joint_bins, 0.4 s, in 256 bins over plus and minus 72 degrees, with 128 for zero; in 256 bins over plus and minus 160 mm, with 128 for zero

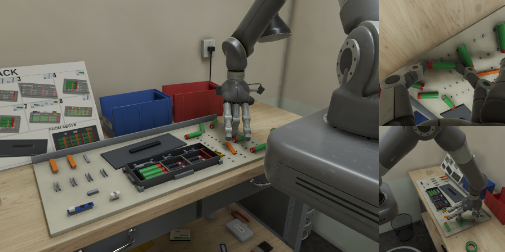R joints 45 44 27 107 -42 44 -151, 537 -202 40, -3 2 -100, -77 64 3, 62, tips 0 -44 176, 30 124 157, 0 41 179, -30 125 157. Torso joints 835. Base. Camera -79 515 436, 71 -59 -39, -64 -77 1

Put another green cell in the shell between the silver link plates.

128 128 128 128 128 128 128 77 128 131 127 128 122 133 128 122 127 128 121 133 128 128 128 128
